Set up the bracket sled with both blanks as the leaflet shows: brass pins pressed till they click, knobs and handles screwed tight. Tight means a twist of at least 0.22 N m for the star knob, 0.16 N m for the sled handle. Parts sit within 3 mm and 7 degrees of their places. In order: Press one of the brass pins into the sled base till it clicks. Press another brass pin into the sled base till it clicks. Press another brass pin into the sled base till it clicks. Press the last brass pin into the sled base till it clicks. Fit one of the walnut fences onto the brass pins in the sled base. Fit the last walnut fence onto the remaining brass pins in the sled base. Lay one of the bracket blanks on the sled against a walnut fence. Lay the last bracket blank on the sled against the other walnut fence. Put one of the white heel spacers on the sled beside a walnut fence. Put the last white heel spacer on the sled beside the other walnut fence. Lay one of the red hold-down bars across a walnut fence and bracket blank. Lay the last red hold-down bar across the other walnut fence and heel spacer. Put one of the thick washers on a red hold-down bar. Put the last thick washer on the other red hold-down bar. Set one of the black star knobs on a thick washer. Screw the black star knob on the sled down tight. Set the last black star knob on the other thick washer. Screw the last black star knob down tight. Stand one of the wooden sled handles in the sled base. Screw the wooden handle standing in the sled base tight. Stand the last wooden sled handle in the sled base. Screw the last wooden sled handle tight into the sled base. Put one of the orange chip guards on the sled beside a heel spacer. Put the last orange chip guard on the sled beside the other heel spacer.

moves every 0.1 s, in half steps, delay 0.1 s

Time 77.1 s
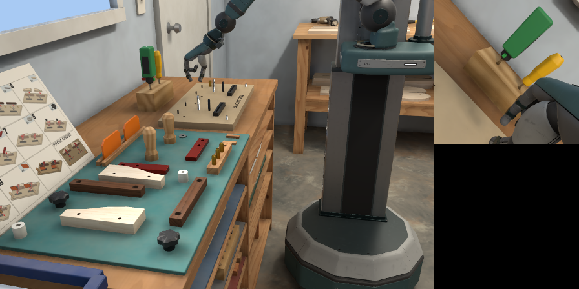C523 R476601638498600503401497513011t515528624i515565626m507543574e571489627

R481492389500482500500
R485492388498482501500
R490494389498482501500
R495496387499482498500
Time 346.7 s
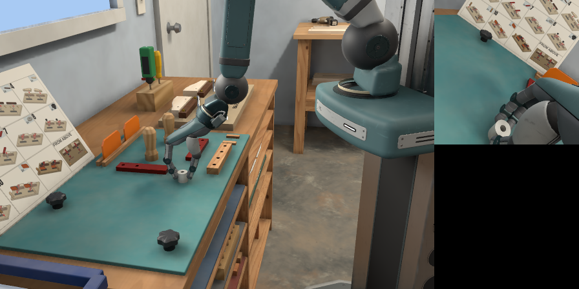C523 R477617474496598483403500524016t515529624i524561625m506560625e531480480

R502434508
R499412513
R493406521500504500500
R477420544500510500500
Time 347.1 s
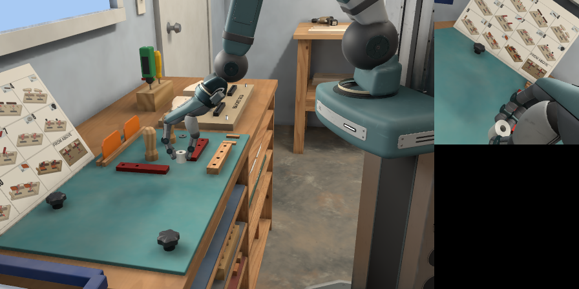C523 R477605475495599483403499524016t515529624i524561625m506560625e543471481

R461440569500516500500
R454464588500518500500t501512496m500495498
R455484600500520500500
R459494607500520500500
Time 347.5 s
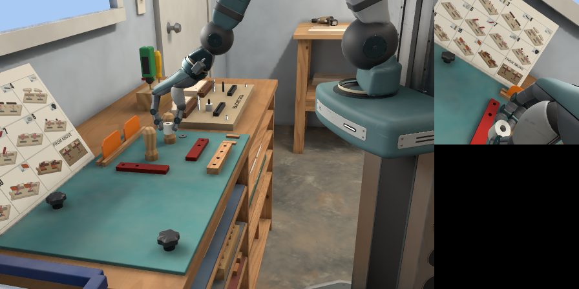C523 R468590489493598484407500536016t515530624i524561625m506560625e553466484

R465500614501520502500
R471502618501520502500
R477502619501520502500
R484502621501520502500
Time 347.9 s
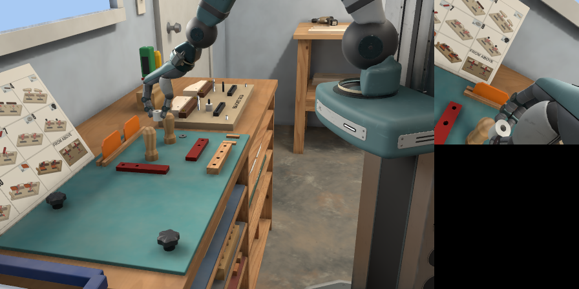C523 R459590510491598485413500550016t515530624i524561625m507560625e548469491

R491502623501520502500
R495502624501518502500
R502504626501518502500
R508504624501518502500
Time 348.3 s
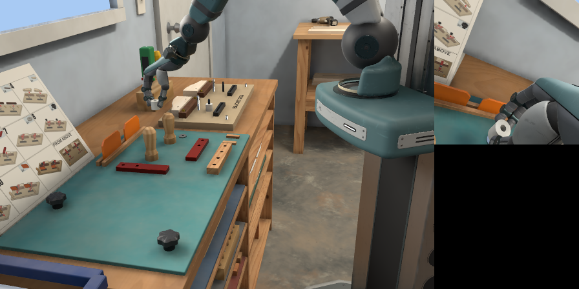C523 R455589533488599487422499563016t515530624i524561625m507560625e544473499

R512502623501518502500
R518502624501518502500
R522504625501518502500
R528502623501516502500
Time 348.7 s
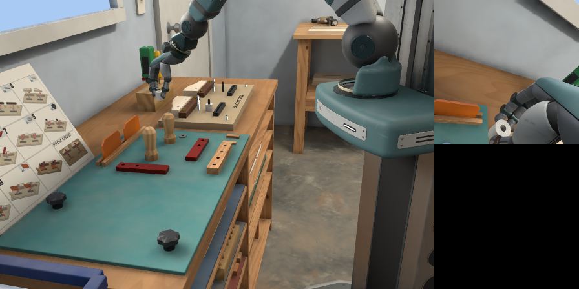C523 R456590557486598489432499573016t515530624i524561625m507560625e542477508

R532502622501516502500
R537502618501516502500t500511497
R541504617501516502500
R545504616501516502500
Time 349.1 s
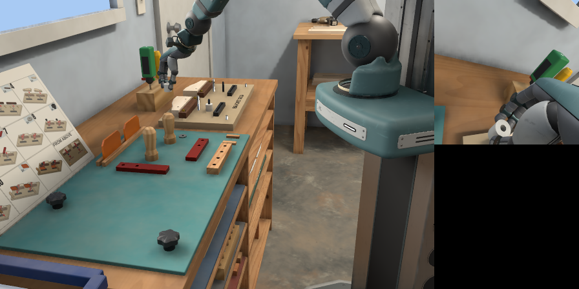C523 R460590579485599492442498581016t515530624i524561625m507560625e542482517

R551506615501516502500
R557506613501516502500
R560508610501514502500
R561510607501514502500
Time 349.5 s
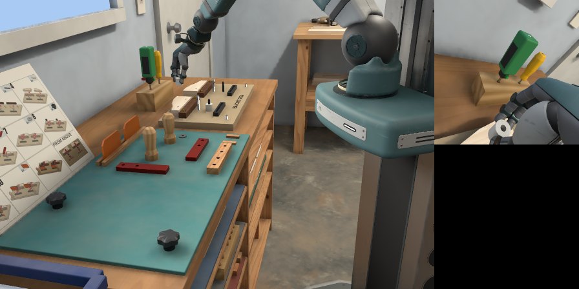C523 R467591601484598494453498588016t515530624i524561625m507560625e543488527

R565512604501514502500
R570514603501514502500
R574516600501514502500
R576518599501514502500
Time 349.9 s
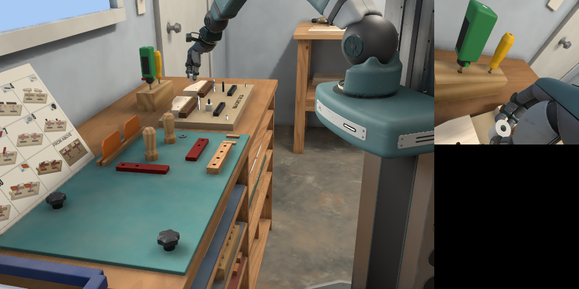C523 R477593619483599496462498593016t515530624i524561625m507560625e546495536

R579520596501514502500
R582520591501514502500
R583520587501514502500
R580518579501512502500
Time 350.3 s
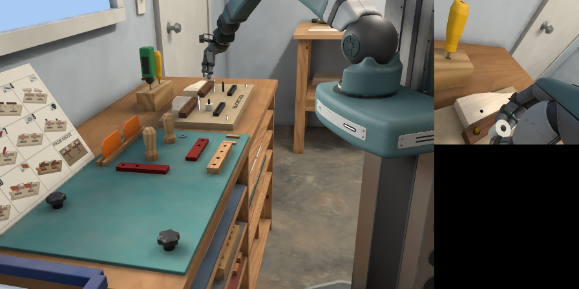C523 R491598640483599498475498597016t515530624i524561625m507560625e550503545

R573516569501510502500
R563512555501508502500
R553510541501506502500
R539506527
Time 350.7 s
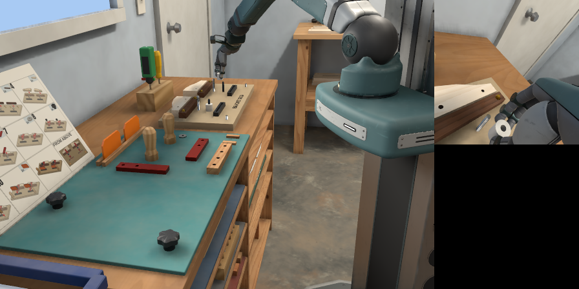C523 R501600651483598499482497598016t515530624i524561625m507560625e554511552

hold
R521502507
hold
hold
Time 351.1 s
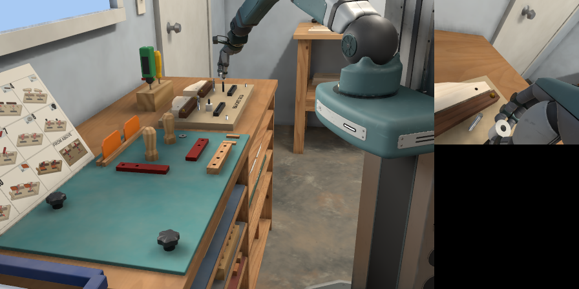C523 R504601654483598500484497599016t515530624i524561625m507560625e555513553

R518506505498496501500
R519512501498496499500
R519510503498496499500
hold
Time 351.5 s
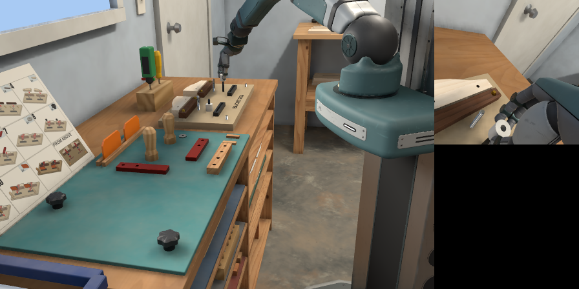C523 R504603653484599499482498598016t515530624i524561625m507560625e555513553

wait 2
R516502506
hold
R516500506
hold
Rt502511498i498493498
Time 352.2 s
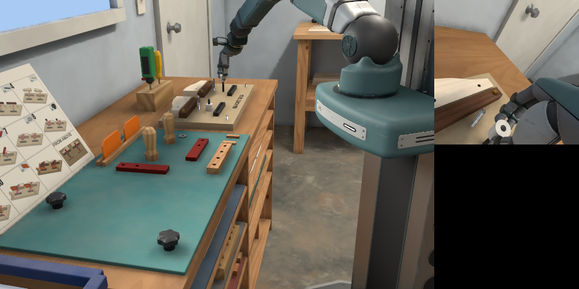C523 R504603653485599499482498598016t515530624i524561625m507560625e555514553

hold
R518502505
R518506505
R519510507
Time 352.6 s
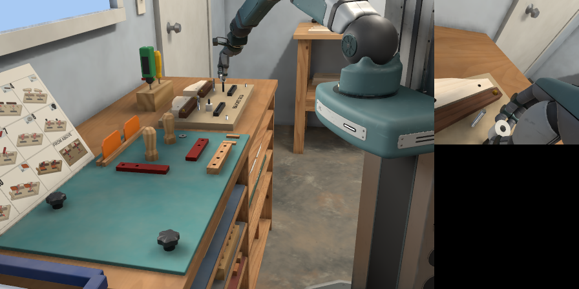C523 R504603653484599499482498598016t515529624i524561625m507560625e555514553

R519512507
R519512507
R518514505
R518514505
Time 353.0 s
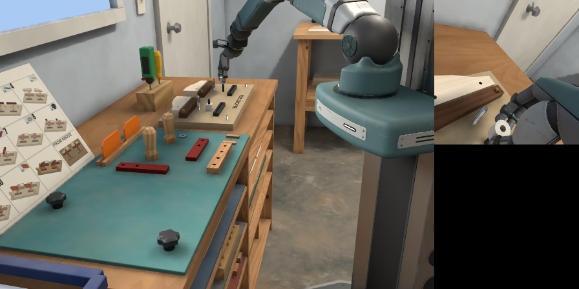C523 R504605653485599499482498598016t515529624i524561625m507560625e555515554

R518514505
R518512505
R518512505
R518512505
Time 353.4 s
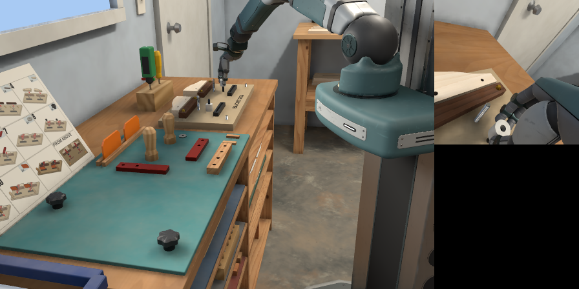C523 R504608653484599499482498598016t515530624i524561626m507560625e555516554

R516512506
R516512506499500502500
R518512505
R518512505t500511497
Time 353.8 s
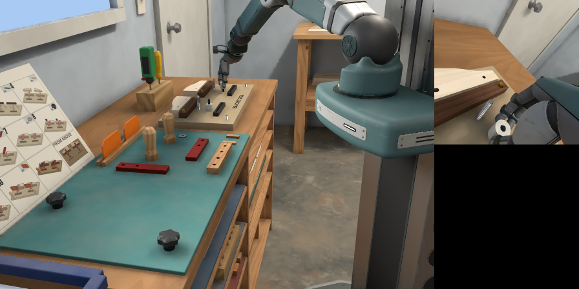C523 R504610653484599499482499598016t515530624i524561626m507560625e554518555

R518514505
R518514505
R518512505
R518510505
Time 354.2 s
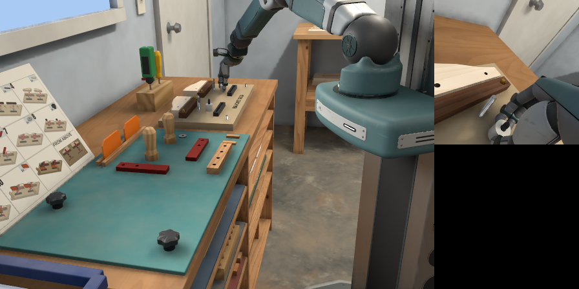C523 R504613653484599498482499598016t515530624i524561626m507560625e554520555

R518508505
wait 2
Rt501508498i499495498m500496499
Rt500503499i500498499m500499499
Rt500499500i500501500m500501500
Rt500497500i500503500m500503500
Rt500495500i500505500m500505500
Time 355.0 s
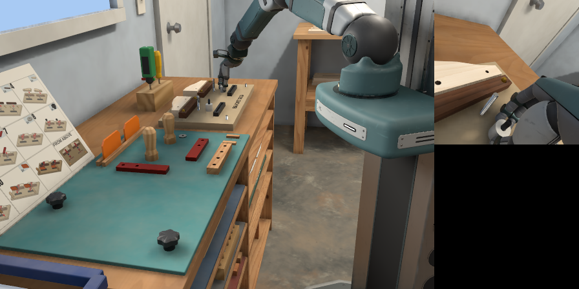C523 R504614653484599498482499598018t515529624i524562626m507561626e554520555

Rt500493500i500508500m500509500
R517500508t501497500i500506500m500507500
Ri500503500m500504500
hold
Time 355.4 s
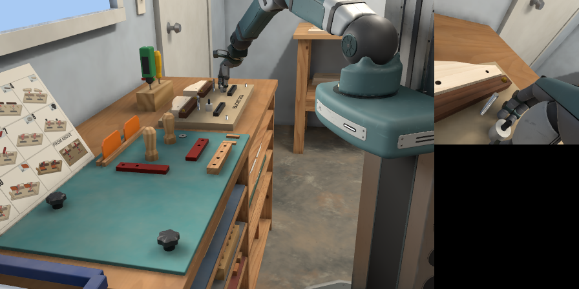C523 R504614653484599498482499598031t515523624i524569626m507569626e554520555

Ri500499500m500499500
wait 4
R518498505
R518488505
R516476506
R517468508
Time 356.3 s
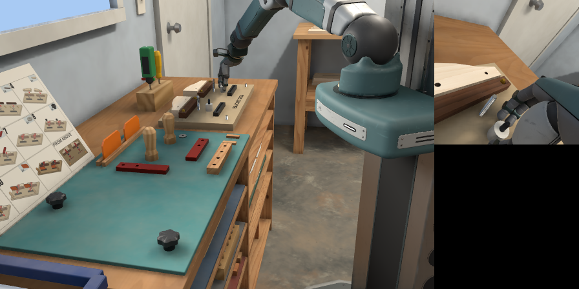C523 R504612653484599498482499598030t515524624i524569626m507569626e554520555

R519468507
R519480507
hold
hold
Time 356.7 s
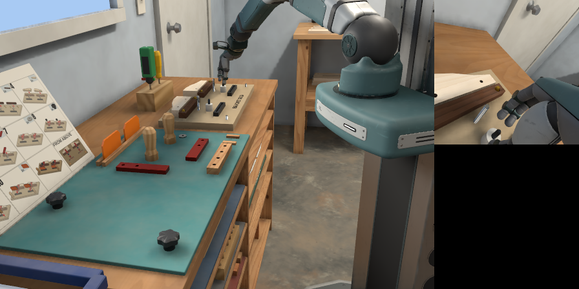C523 R504606653484599499482499598030t515524624i524569626m507569626e555516554

hold
R518500505t500499500i500502500m500499499
Rt500492502i499511502m499491494
Rt500479502i497523502m498478477
Rt500472500i495530499m499477462
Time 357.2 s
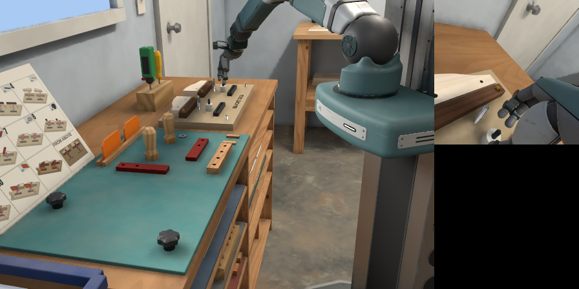C523 R504606653484599499482499598035t515520625i524576627m506564622e555516554

Rt500472497i495525497m499485461
Ri496516496m500494475
Rt500490498i495506498m501500486
Rt500496499m501500493
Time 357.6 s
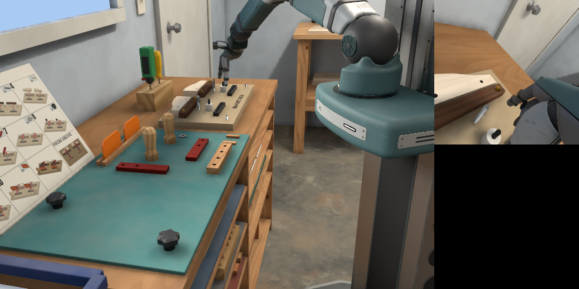C523 R504606653484599499482499598068t515490624i518604625m505543580e555516554

hold
hold
R512476490499496502500t500516501i500489501
R505450472498494501500
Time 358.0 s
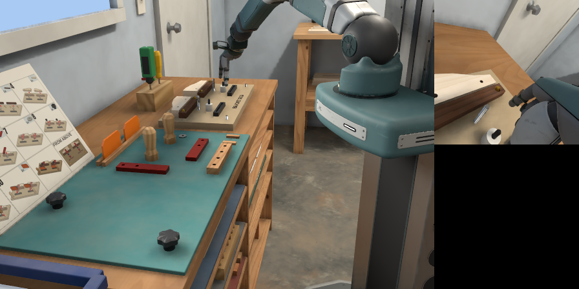C523 R504606652484599498482499598071t515488623i515605624m506544574e555516554

R501432458499492502500t500514501i500485501
R499432451499492502500t500511500i500487500
R496444441499490502500t500503500i500496500
R493460429498490501500t500508500i500494500m500500498
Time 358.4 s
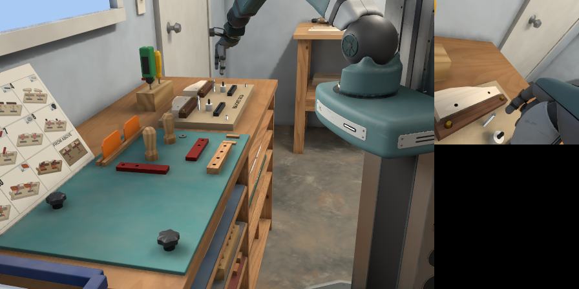C523 R500592641484599498478498597043t515507625i515586625m506544574e555501547

R492478421496488501500t500501500i500499500m500499500
R494494421496488501500t500505500i500493500m500500499
R498506428496490501500t500501500i500498500m500500501
R504510439499490502500t500503500i500496500
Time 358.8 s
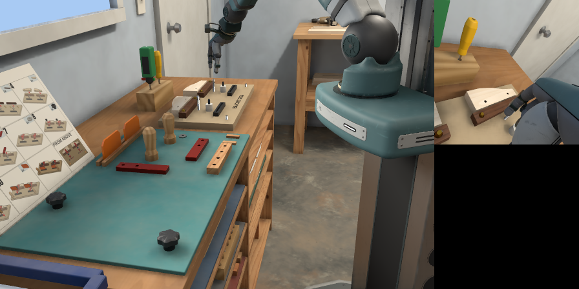C523 R494587623485599496471499596037t515511625i515582625m506543574e555489536

R508510454499492502500t500500499i500501500
R510508468496494501500t500499500
R511506487t500499500i500501500
hold
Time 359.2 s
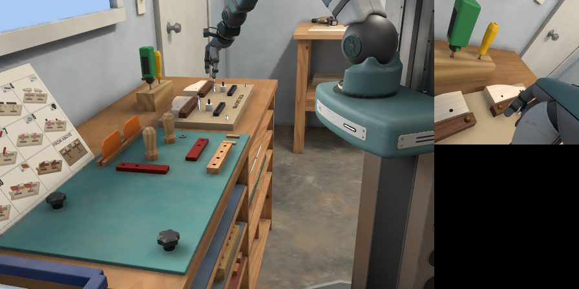C523 R493589612485599495466499594037t515511624i515582625m506544574e554484530

hold
hold
hold
B500500505
B500500513
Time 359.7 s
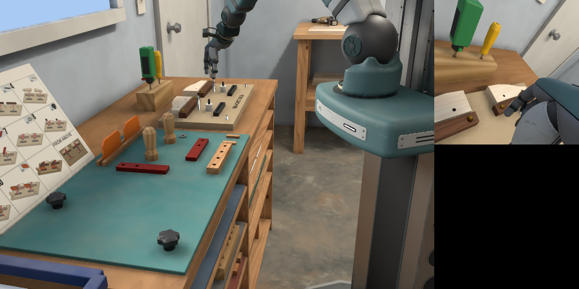C523 R492589611485599495466500594037t515511624i515582625m506544574e554484530

B500500522
R517502510501498502500 B500500531
B500500540
B500500547
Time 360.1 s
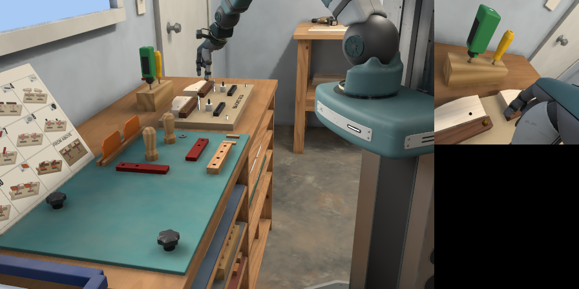C523 R484589605485599494460499592037t515511624i515582625m506544574e551484527

R515496502 B500500554
B500500560
B500500566
B500500572
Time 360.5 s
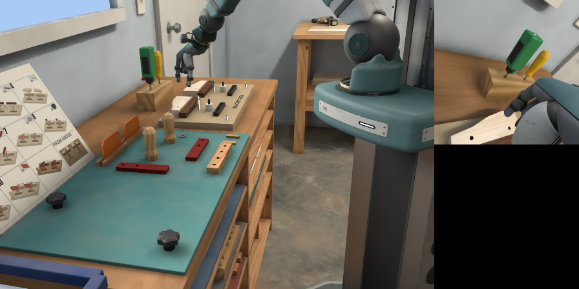C523 R470590592485598491448500585037t515511624i515582625m506544574e546482517

R499496482 B500500576
R498502494 B500500578
B500500579
B500500581
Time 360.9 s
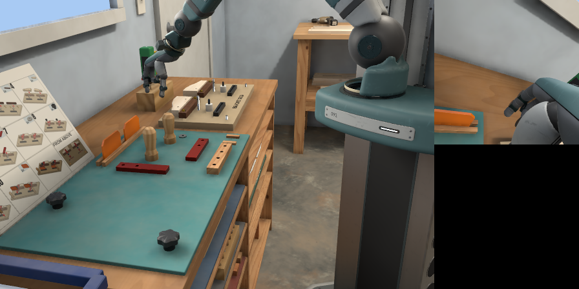C523 R449589553488599488428499569037t515511624i515582625m506544574e540481504

B500500580
B500500580
B500500577
B500500574
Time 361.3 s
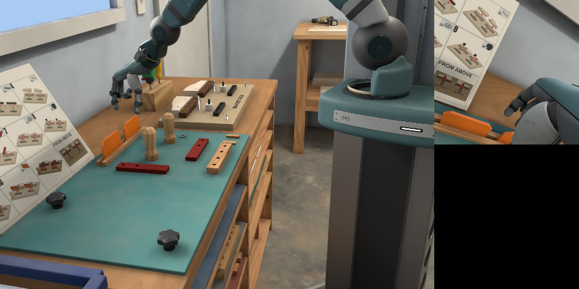C523 R436589515491599485413500549037t515511624i515582625m506544574e538481488

B500500569
B500500565
B500500559
B501500552
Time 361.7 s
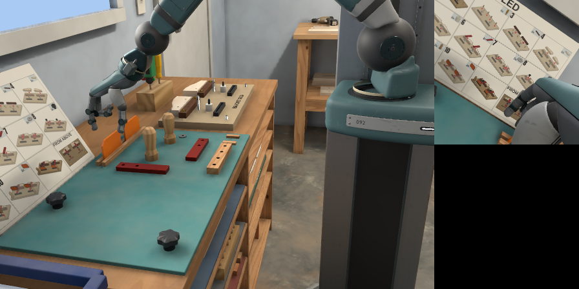C523 R433589480495599484404500530037t515511624i515582625m506544574e538481475

B500500544
B500500536
R504500491 B500500528
B500500519
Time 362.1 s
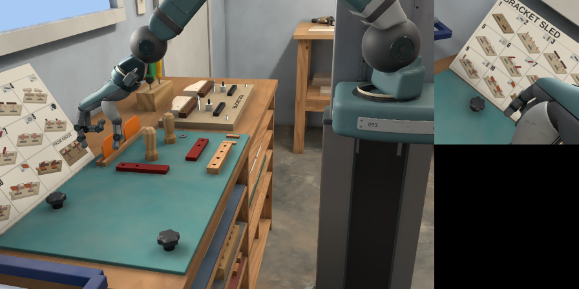C523 R436589456497599483401499516037t515511624i515582625m506544574e540481466

B500500510
R504500493 B498500503
B494500500
B487500499
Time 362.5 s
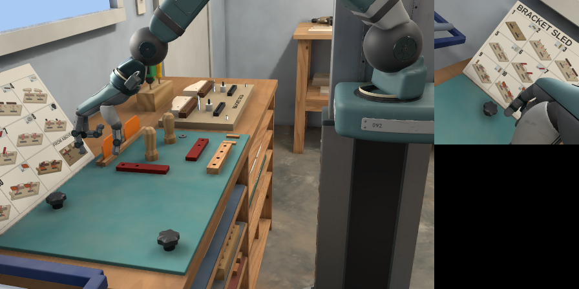C523 R437589450497599483401499512037t515511624i515582625m506544574e541481464

B479500499
R506500490 B472500499
B466500499
B460500500
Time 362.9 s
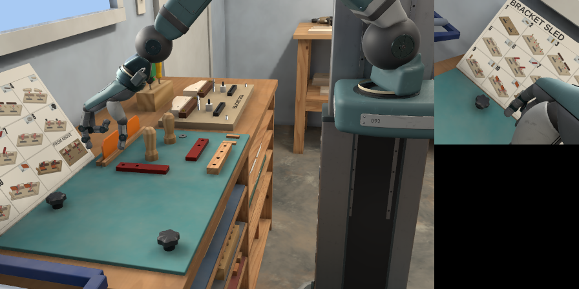C523 R439589459497599483401499512037t515511624i515582625m506544574e543481473

B453500500
B448500500
B444500499
B439500500
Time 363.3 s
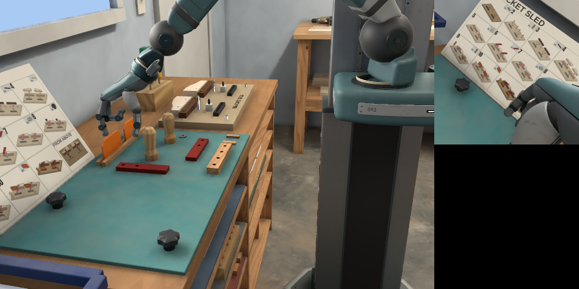C523 R443589478497599483401499512037t515511624i515582625m506544574e547481492

B436500500
B434500500
B431500500
B429500500
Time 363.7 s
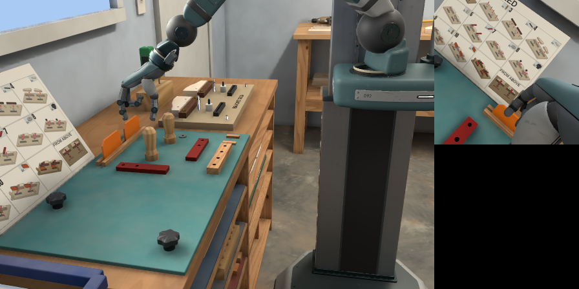C523 R449589502497599483401499512037t515511624i515582625m506544574e554481519

B429500499
B429500499
B429500500
B431500500
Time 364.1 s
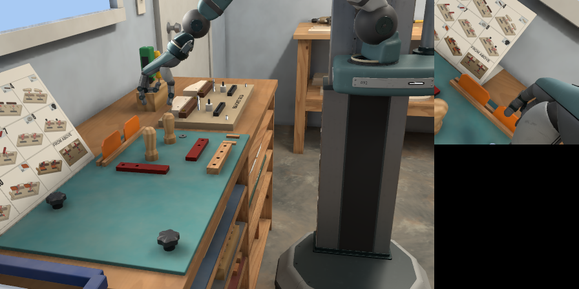C523 R457589536497599483401499512037t515511624i515582625m506544574e561481550

B433500500
B435500500
B439500500
B443500500
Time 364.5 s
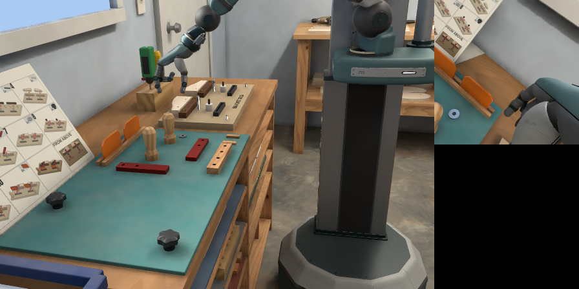C523 R464589565497599483401499512037t515511624i515582625m506544574e567481579

B448500500
B453500500
B458500500
B465500500
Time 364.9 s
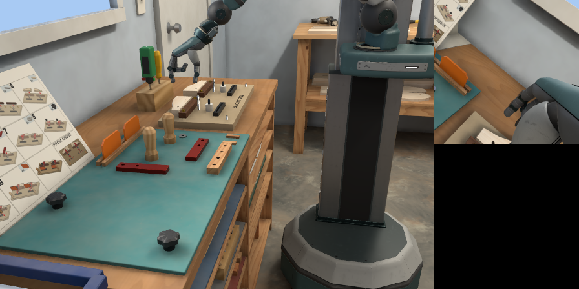C523 R471588587497599484401499513037t515511624i515582625m506544574e570484601

B471500500
B478500501
B485500501
R498502499 B492500500
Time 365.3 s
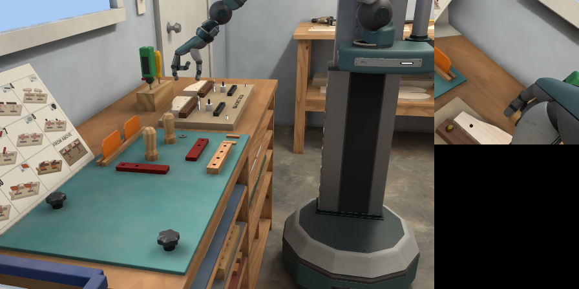C523 R473589599497599484401499513037t515511624i515582625m506544574e572484614

hold
hold
hold
hold
